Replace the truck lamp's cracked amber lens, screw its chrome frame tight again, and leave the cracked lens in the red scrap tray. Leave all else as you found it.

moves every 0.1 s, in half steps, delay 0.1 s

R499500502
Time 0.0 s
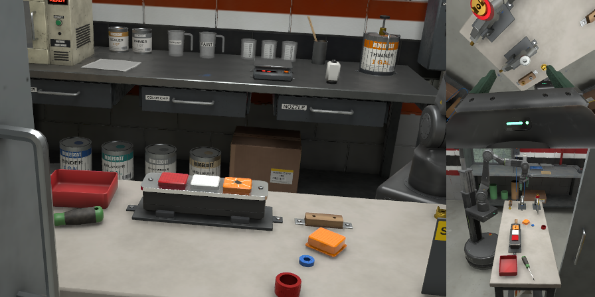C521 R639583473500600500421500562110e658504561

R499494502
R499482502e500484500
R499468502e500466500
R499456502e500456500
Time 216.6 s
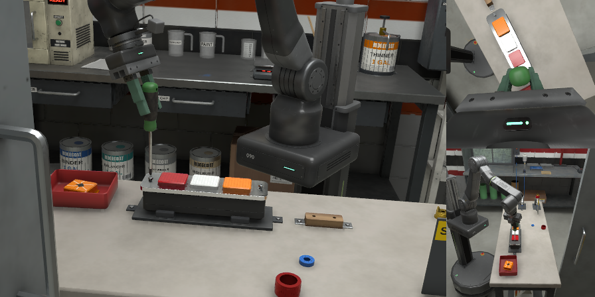C521 R468582505538592486465501406032e517491562

R503498505500404500500
R503498503500424500500
R501500503500444500500
R501502504499462502500
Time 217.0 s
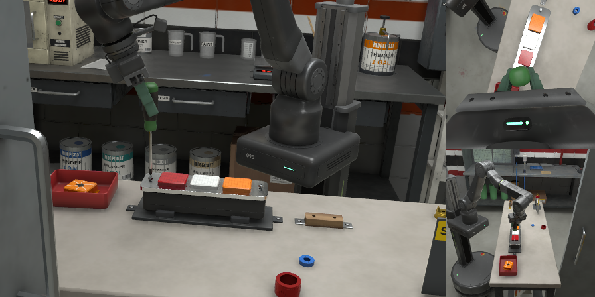C521 R468582505538591514535500406032e514497552

R501504503500482500500
R501506503
R499510502500500500500
R501510503
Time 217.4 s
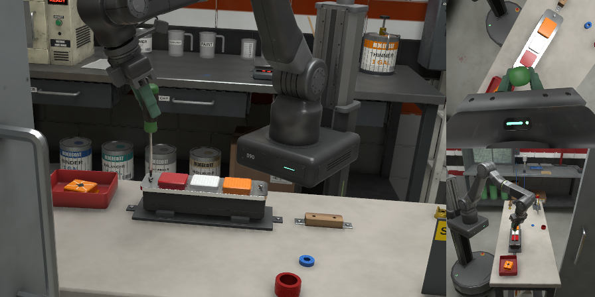C521 R468583506535591521551500414032e515498550

hold
hold
hold
R500506500500522500500
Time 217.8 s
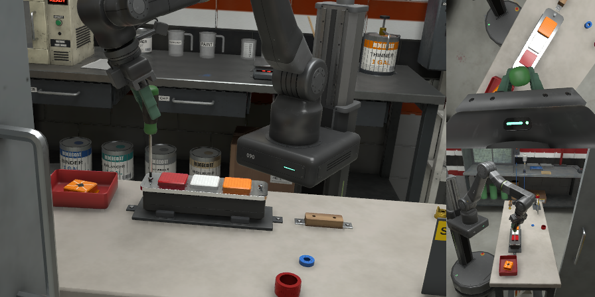C521 R468583506535592520551500414032e515498550

R500506500500546500500
R500506500499568502500
R503506499501586503500
R501506498501600503500
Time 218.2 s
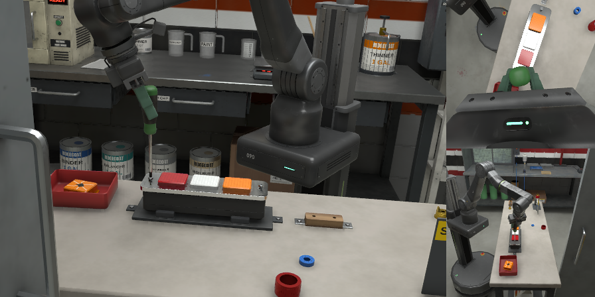C521 R468583505540591509523500403032e513497553

R500506500501606503500
R501506498501608503500
R501506498502610501500
R499506497502612501500
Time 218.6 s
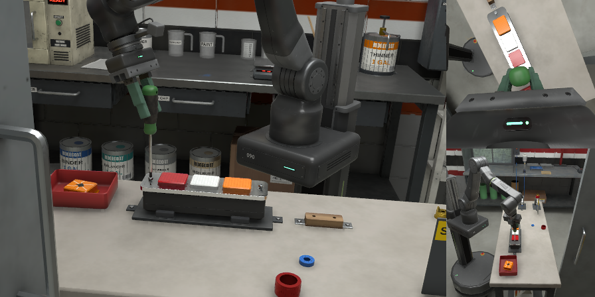C521 R468583505535591479449499414032e517490564

R498506499502610501500
R498506499503610499500
R497506501503608499500
R499506502503600499500
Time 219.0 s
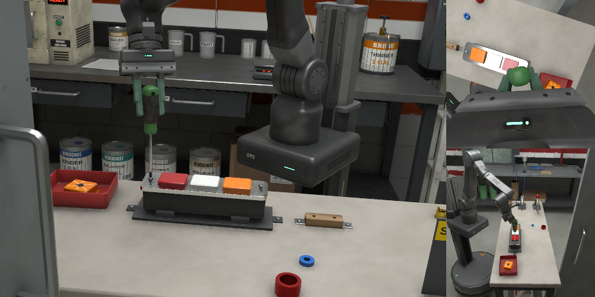C521 R468583504508591460402500479032e529482574

R499506502503590499500
R499506502503584499500
R499506502501582498500
R499506504501582498500
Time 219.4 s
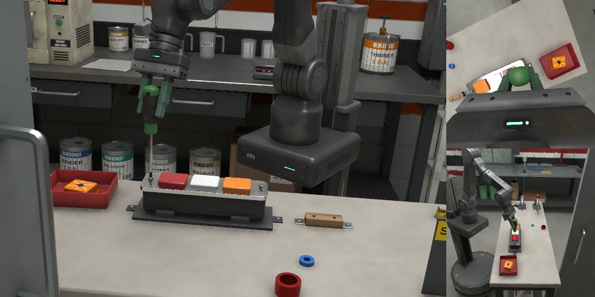C521 R467583504481591464412499547032e537479576

R499506502501582498500
R501506503501584498500
R501506504501588498500
R501506504499596497500
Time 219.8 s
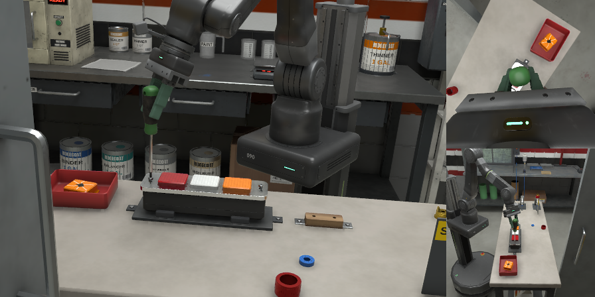C521 R467583505463591482455499589032e540480572

R501506504499604497500
R503506505498610499500
R503506503500610500500
R503506503498602499500
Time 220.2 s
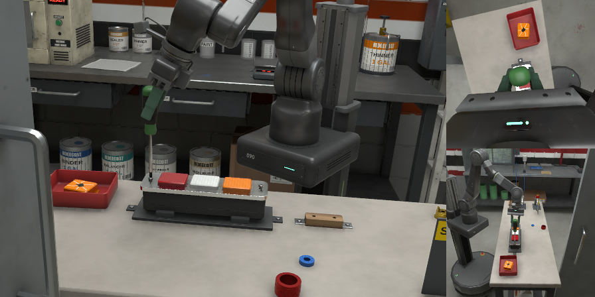C521 R467583505462592512529499596032e537484562

R503506505497592501500
R503506505497574501500
R501504503497554501500
R502496501497530501500
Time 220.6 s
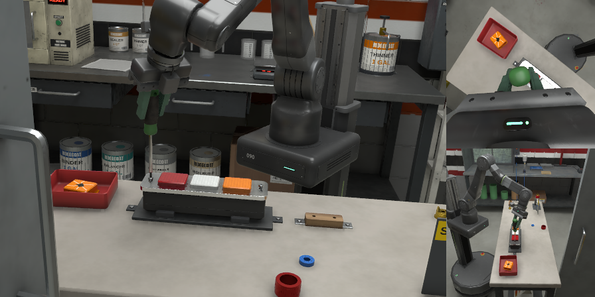C521 R467583505478591534582499557032e531491552

R502490501497506501500
R501488503498478499500
R499490504498452499500
R497494501500430500500
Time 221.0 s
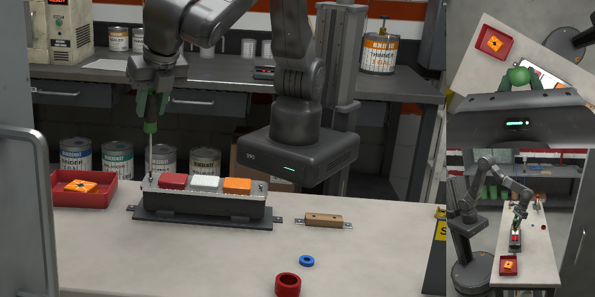C521 R467582505479592534585500552032e531491552

R500496500500412500500
R500498500500398500500
R500498500500392500500
R501498498500392500500
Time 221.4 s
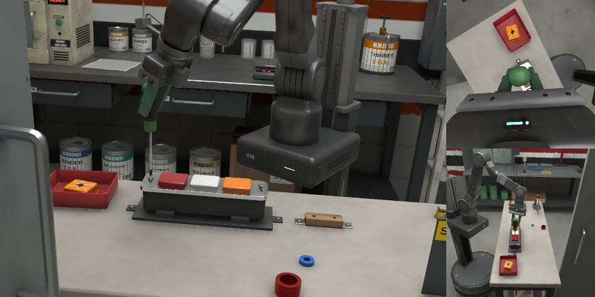C521 R466582505463592515537500593032e537485561

R501498498498394499500
R503498499498404499500
R502498501500412500500
R503498499502416501500
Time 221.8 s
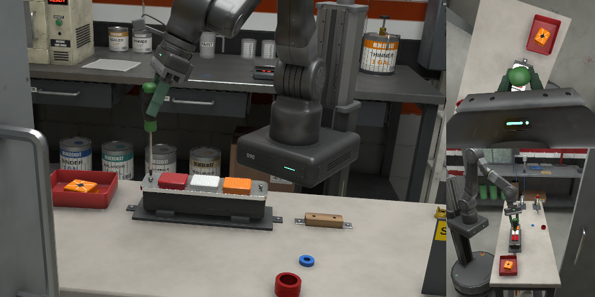C521 R467582505464592484460501592032e540480573

R503498499500418500500
R504498499500420500500
R504498501500418500500
R504498501500414500500
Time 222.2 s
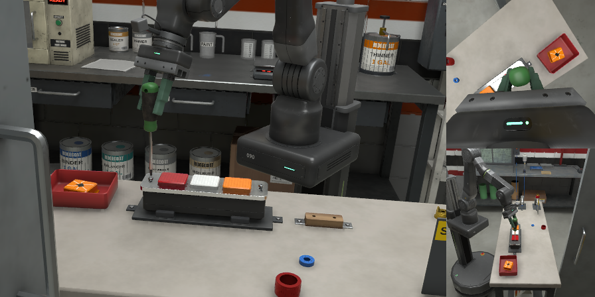C521 R467582504480592466415500552032e538479577

R504498501500408500500
R506500502499400502500
R506500502499392502500
R506498502500388500500
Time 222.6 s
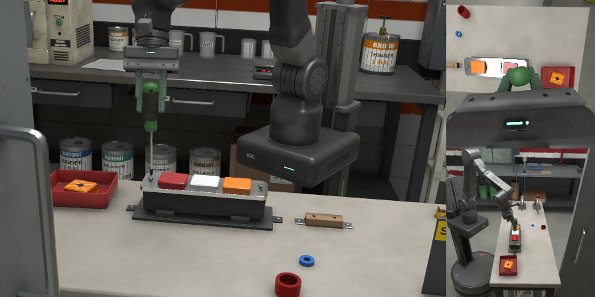C521 R468582504506592460401500485032e530482574

R503498503500386500500
R504500506500386500500
R504500506500388500500
R504498506500388500500
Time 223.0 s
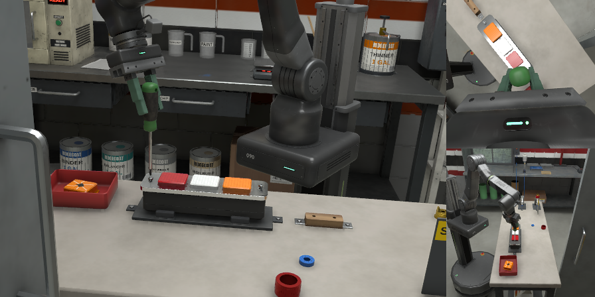C521 R468582505534592479446500416032e519489565

R503498505500392500500
R503498505498406499500
R503500503498424499500
R501500503500444500500
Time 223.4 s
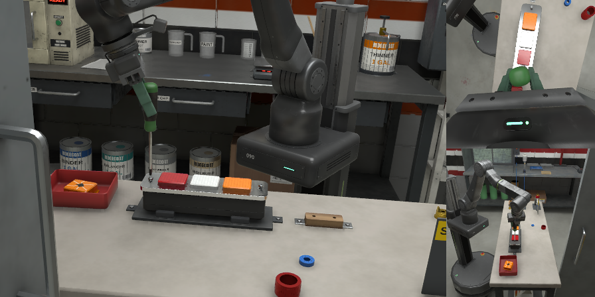C521 R468582505539592509523500403032e514496554

R499502502500462500500
R501504503500482500500
R501506503
R501508503
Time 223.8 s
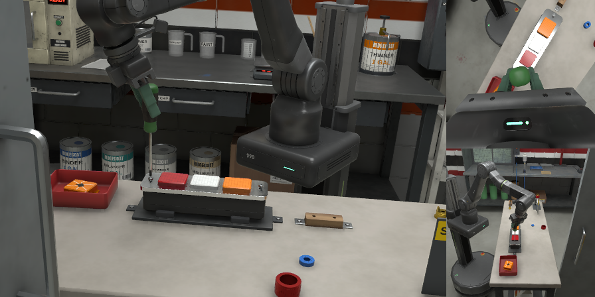C521 R468582505535591521551500414032e515498550

R501510503500500500500
hold
hold
R500506500500522500500
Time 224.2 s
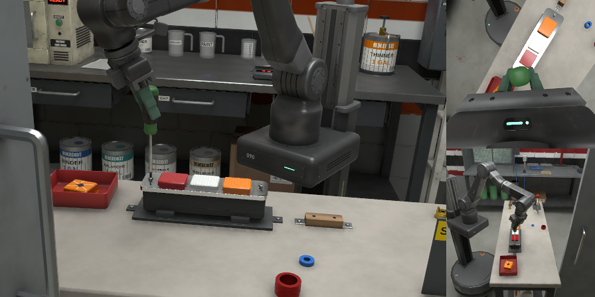C521 R468583506535592520551500414032e515498550

R500506500500546500500
R500506500499568502500
R503506499501586503500
R501506498501598503500
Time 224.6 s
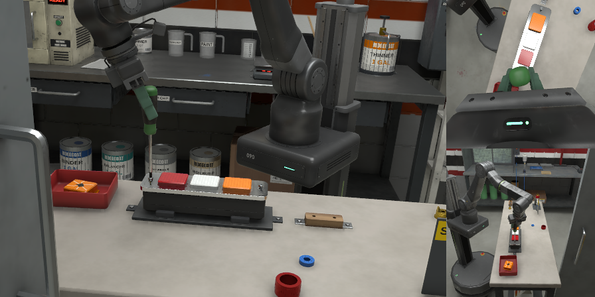C521 R468583505540591509523499403032e513497553

R501506498501606503500
R501506498502610501500
R500506500502610501500
R500506500502610501500
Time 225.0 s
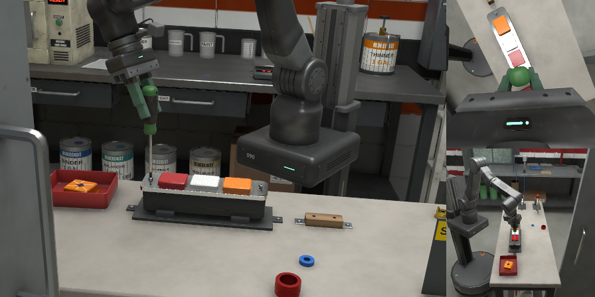C521 R468583505535591479449500414032e517490564

R498506499502610501500
R498506499504610499500
R498506499503608499500
R499506502503600499500
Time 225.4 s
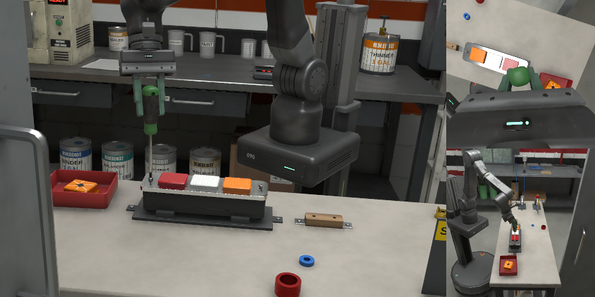C521 R468584504508591460402499479032e529482573

R499506502503590499500
R499506502503584499500
R499506502501582498500
R499506504501582498500
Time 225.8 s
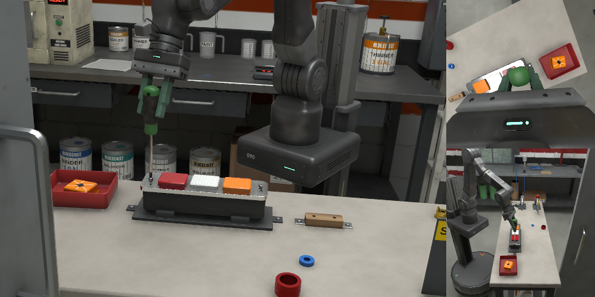C521 R467584504480591464412499547032e537479576

R499506504501582498500
R499506504501584498500
R501506504501588498500
R501506504501596498500
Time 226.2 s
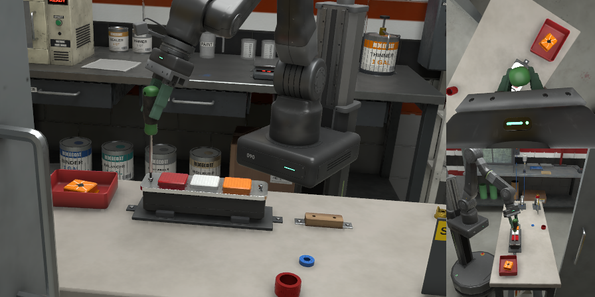C521 R467584505464591482455500589032e540480572

R501506504499606497500
R501506504498610499500
R503506503500608500500
R503506505499602502500
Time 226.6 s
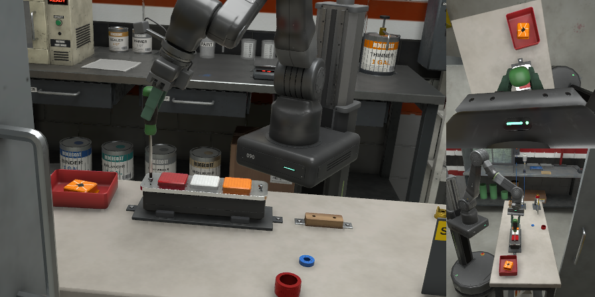C521 R467584505462592512529499596032e537485561

R503506505497592501500
R503506505497574501500
R503504503497554501500
R503496503499530502500
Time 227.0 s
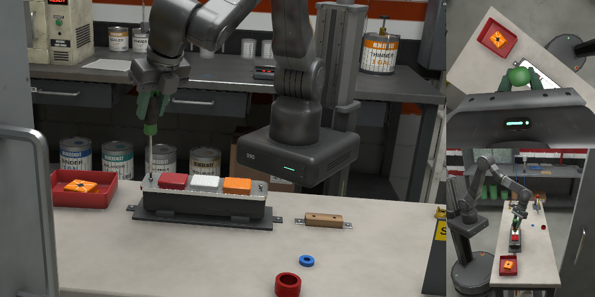C521 R467584505478592534582499557032e531491551

R501490503500506500500
R499488502498478499500
R499490504498452499500
R499494502499430502500
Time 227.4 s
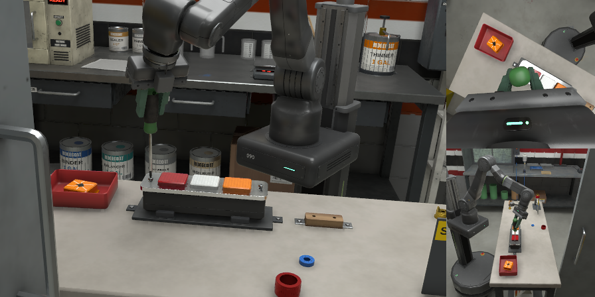C521 R467582505480592535585499552032e531491551

R498496499499412502500
R499498497500398500500
R501498498501392498500
R500498500500392500500
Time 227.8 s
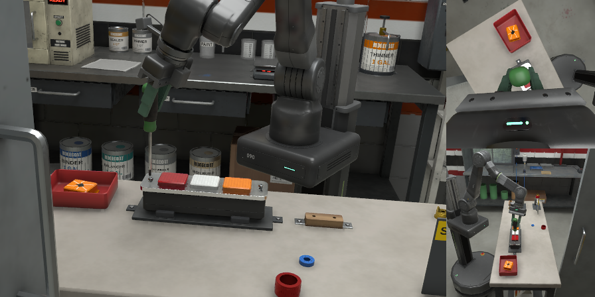C521 R466582505463592515537500593032e537485561

R502498501498396499500
R503498499500404500500
R503498499500412500500
R503498499500416500500
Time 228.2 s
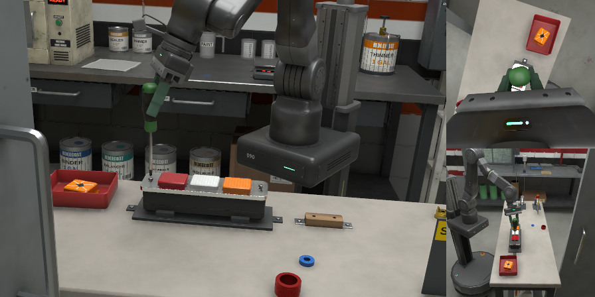C521 R467582505463592484461500592032e540480572

R503498499500418500500
R504498499502420501500
R504498501502418501500
R504498501500412500500
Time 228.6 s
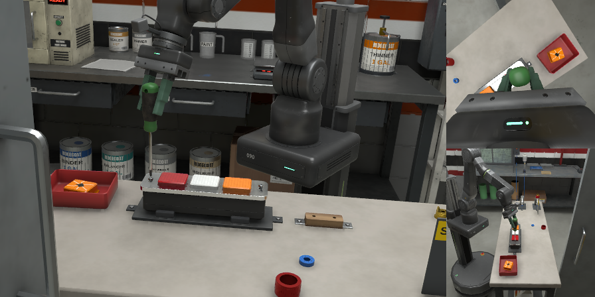C521 R467582504479592466415500552032e538479576

R504498501500408500500
R504498501500400500500
R506500502500392500500
R506500502500388500500
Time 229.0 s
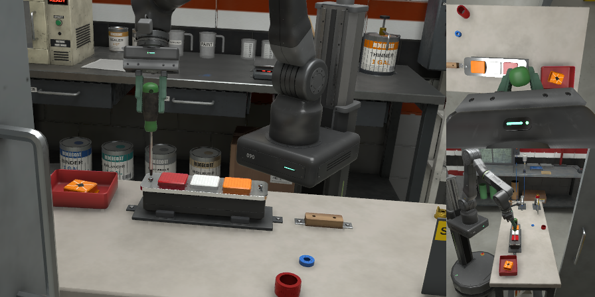C521 R468582504506592461401500485032e530482574

R505498504500386500500
R505498504500386500500
R504500506498388499500
R504500506498388499500
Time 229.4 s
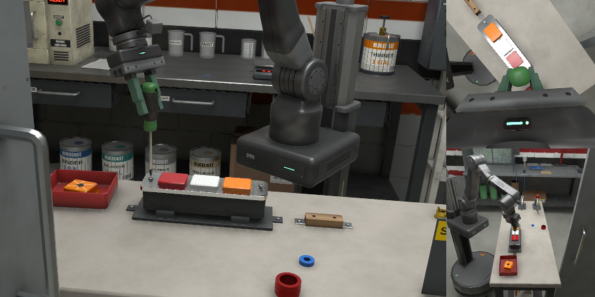C521 R468582504534592479446501416032e519489565

R503498505500392500500
R503498505500406500500
R503500505500424500500
R501500504500444500500
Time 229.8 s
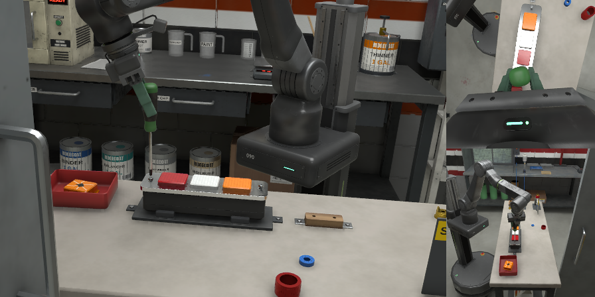C521 R468582505539591509523500403032e514496554

R499500502500462500500
R501504503498482499500
R501506503
R501508503499500502500
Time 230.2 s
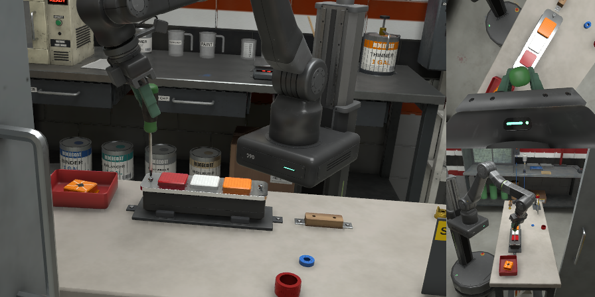C521 R468583505535591521551500414032e515498550

R502510501
hold
hold
R500506500500522500500
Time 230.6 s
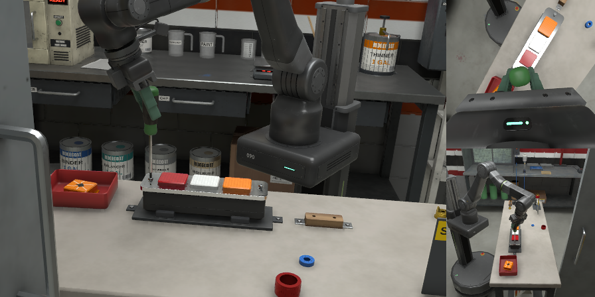C521 R468584506534592520551500414032e515498550

R498506499500546500500
R500506500500568500500
R500506500499586502500
R502506501501600503500
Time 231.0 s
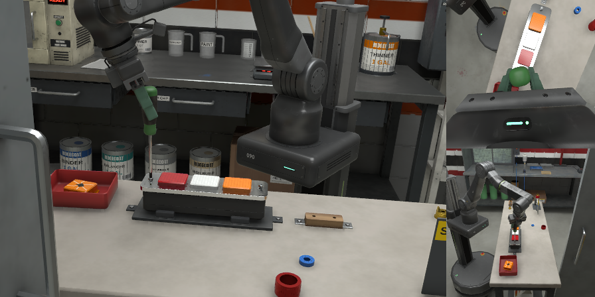C521 R468584505540591509523500403032e513497553

R501506498501606503500
R501506498502608501500
R499506497502610501500
R501506498502610501500
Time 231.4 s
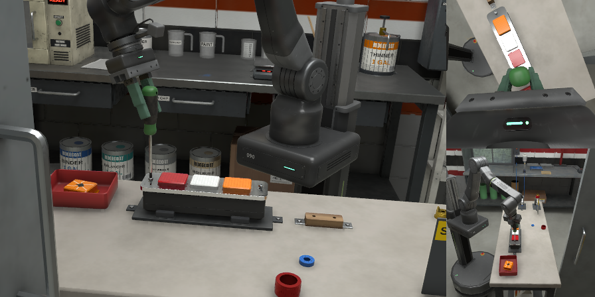C521 R468584505535591479449499414032e517490564

R500506500502610501500
R498506499503610499500
R498506499503608499500
R497506501503600499500
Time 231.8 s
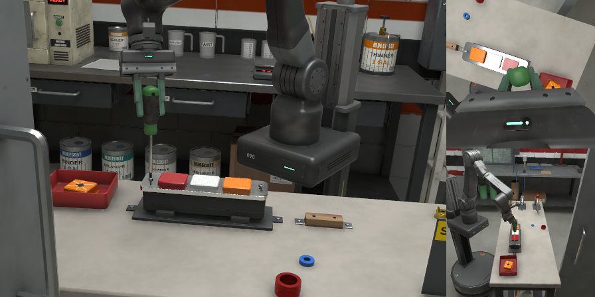C521 R468584504508591460402499479032e529482573

R499506502503590499500
R499506502501584498500
R499506502501582498500
R499506502501582498500
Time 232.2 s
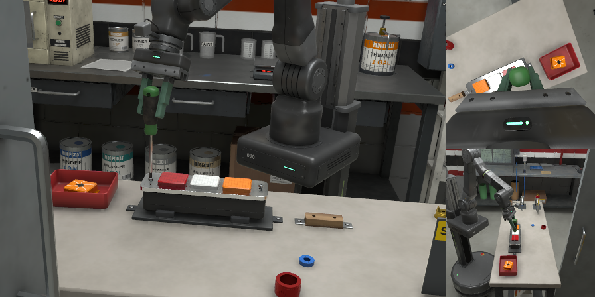C521 R467584504480591464411499547032e537479576

R499506502501584498500
R499506504501584498500
R501506504499586497500
R501506504499596497500
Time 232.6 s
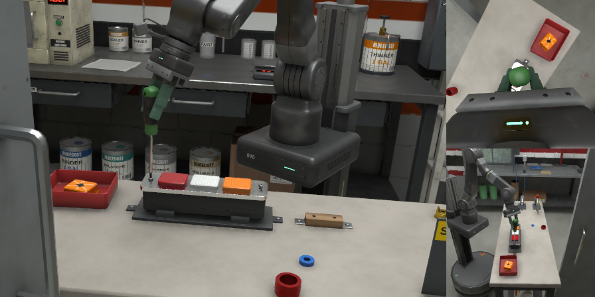C521 R467584505463591482455499589032e540480572

R501506504499606497500
R501506504498610499500
R503506503500608500500
R503506503499602502500
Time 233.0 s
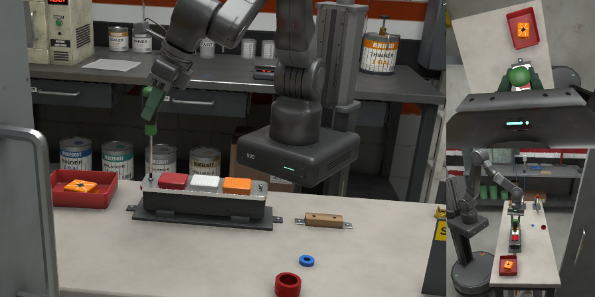C521 R467584505462592512529499596032e537485562

R503506505497592501500
R503506505497574501500
R501504503497556501500
R501496503499530502500
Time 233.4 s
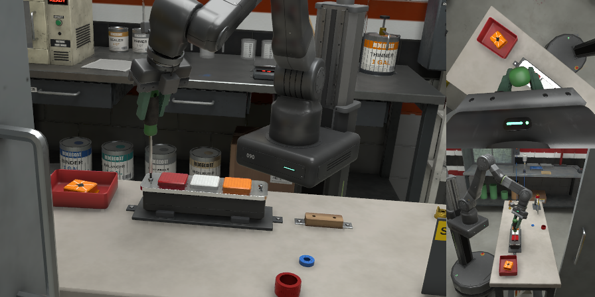C521 R467584505478591534582499557032e531491551

R501490503497504501500
R501488503497478501500
R499490504500454500500
R499494502500430500500
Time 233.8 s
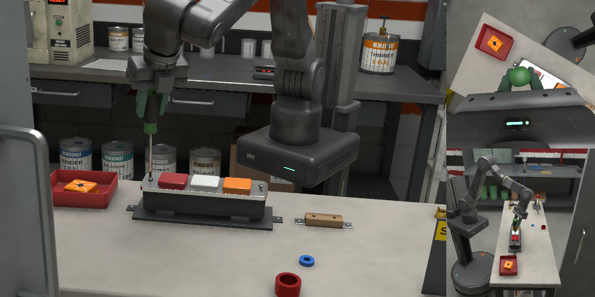C521 R467583505479592534585500552032e531491552

R500498500500412500500
R500498500500398500500
R499498497500392500500
R501498498500392500500
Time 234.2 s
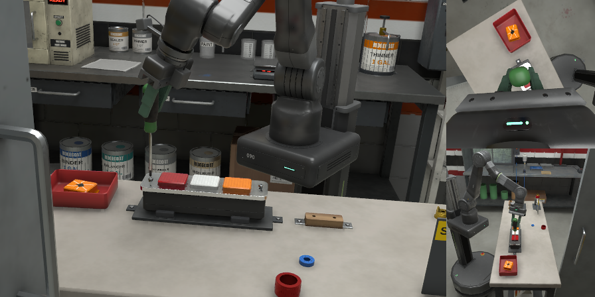C521 R467582505463592515537500593032e537485561

R503498499500394500500
R503498499500404500500
R502498501500412500500
R502498501500416500500
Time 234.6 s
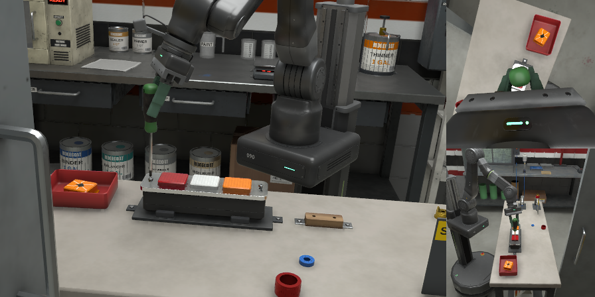C521 R467582504463591484461500592032e540480572

R502498501500418500500
R503498499502420501500
R503498499502418501500
R504498501500414500500
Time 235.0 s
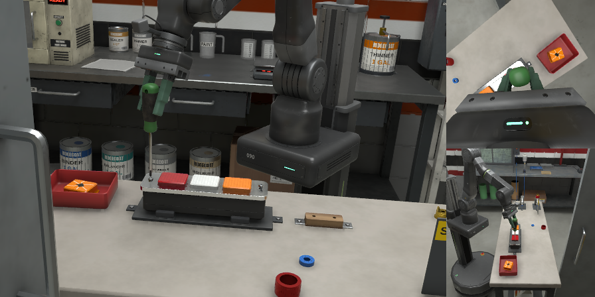C521 R467582504479592466415500552032e538479576

R506498502500408500500
R506498502500400500500
R504500501500392500500
R504500501500388500500
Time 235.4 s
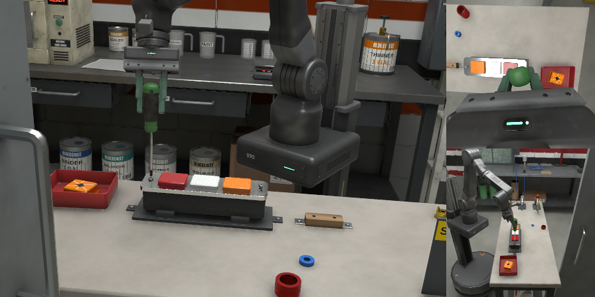C521 R468582504506592460401500485032e530482574

R505498504500386500500
R504498506500386500500
R504500506500388500500
R504500506500388500500
